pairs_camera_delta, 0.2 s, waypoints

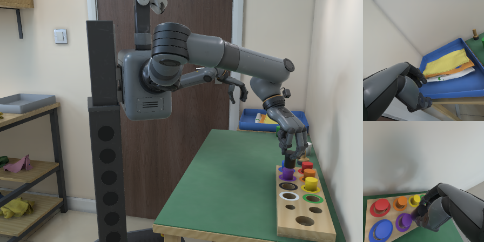R 318 91 973, 1 97 26, 47 22 -86, 26, tips 16 25 123, 25 69 125, 6 67 124, -14 43 56. L 292 -108 1710, 17 94 29, -96 22 -17, 37, tips 17 -20 124, 26 -73 125, 6 -73 125, -15 -73 121. Base. Camera 1220, -1 -97 -26

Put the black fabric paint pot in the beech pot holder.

R: position x=-8 y=+11 z=-24 rotation rx=-0.1 ry=+0.1 rz=+0.0 grip=-15 thumb thumb_x=+1 thumb_y=+10 thumb_z=-2 index index_x=+0 index_y=-6 index_z=-1 middle middle_x=+0 middle_y=-4 middle_z=-2 ring ring_x=+0 ring_y=+0 ring_z=+0 | L: position x=+0 y=+0 z=+0 grip=+1 thumb thumb_x=+0 thumb_y=+0 thumb_z=+0 index index_x=+0 index_y=+0 index_z=+0 middle middle_x=+0 middle_y=+0 middle_z=+0 ring ring_x=+0 ring_y=+0 ring_z=+0
